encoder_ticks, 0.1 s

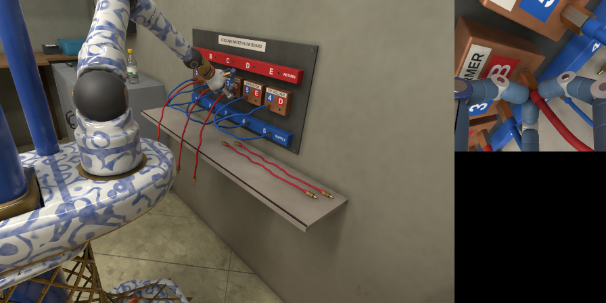R joints -65 47 -42 99 -103 3 -37, 652 281 1000, 79 3 -62, -62 -6 -79, 11, tips 0 -11 128, 14 10 133, -12 7 133. Torso joints 576. Base. Camera -85 -627 1314, 56 69 -46, 79 -61 4
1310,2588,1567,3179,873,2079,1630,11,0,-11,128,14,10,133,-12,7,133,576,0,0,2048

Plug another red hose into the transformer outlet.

1305,2626,1528,3144,944,2043,1583,0,0,-11,128,1,1,125,0,0,124,576,0,0,2048
